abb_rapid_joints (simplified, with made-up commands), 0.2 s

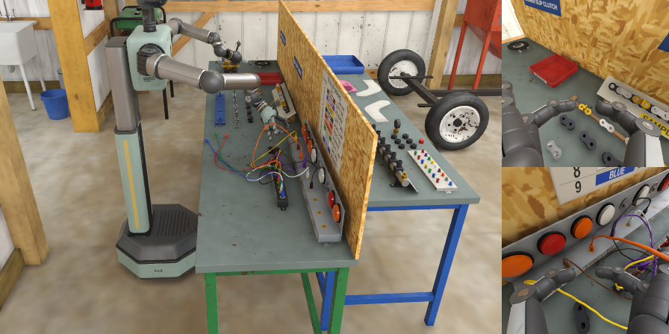R joints 85 39 -100 92 -73 -58 -97, 699 -333 143, 66 -47 -59, -56 -83 3, 26, tips 0 -22 129, 23 102 129, 0 21 131, -23 102 129. L joints 65 87 -76 125 -43 -63 -134, 562 516 228, 73 50 -47, 57 -82 1, 25, tips 0 23 129, 23 -102 129, 0 -20 131, -23 -103 129. Torso joints 821. Base. Camera 419 -2284 1057, 5 87 -49, 100 -6 0
T_ROB_R: MoveAbsJ [85.1,39.4,-100.2,91.8,-73.2,-58.0,-96.6], v10, fine, tool0;
T_ROB_R: g_MoveTo 25.8;
T_ROB_R: Set_thumb [0.0,-22.4,128.9];
T_ROB_R: Set_index [23.0,102.2,129.1];
T_ROB_R: Set_middle [0.0,21.1,130.6];
T_ROB_R: Set_ring [-23.0,102.5,129.4];
T_ROB_L: MoveAbsJ [64.7,87.2,-75.8,124.8,-42.8,-62.8,-133.8], v10, fine, tool0;
T_ROB_L: g_MoveTo 25.3;
T_ROB_L: Set_thumb [0.0,22.7,129.0];
T_ROB_L: Set_index [23.0,-102.3,129.3];
T_ROB_L: Set_middle [0.0,-20.3,130.5];
T_ROB_L: Set_ring [-23.0,-102.8,129.0];
Set_torso [821.4];
Set_base [0.0,0.0,0.0];

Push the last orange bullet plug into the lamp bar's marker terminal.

T_ROB_R: MoveAbsJ [90.5,34.7,-102.3,94.2,-83.8,-48.6,-84.4], v300, fine, tool0;
T_ROB_R: g_MoveTo 25.4;
T_ROB_R: Set_thumb [0.0,-22.7,129.0];
T_ROB_R: Set_index [23.0,102.4,129.0];
T_ROB_R: Set_middle [0.0,21.1,131.0];
T_ROB_R: Set_ring [-23.0,103.2,128.6];
T_ROB_L: MoveAbsJ [64.7,87.2,-75.8,124.9,-42.8,-62.9,-133.7], v20, fine, tool0;
T_ROB_L: g_MoveTo 25.4;
T_ROB_L: Set_thumb [0.0,23.0,129.2];
T_ROB_L: Set_index [23.0,-101.8,129.5];
T_ROB_L: Set_middle [0.0,-20.4,130.5];
T_ROB_L: Set_ring [-23.0,-102.9,128.7];
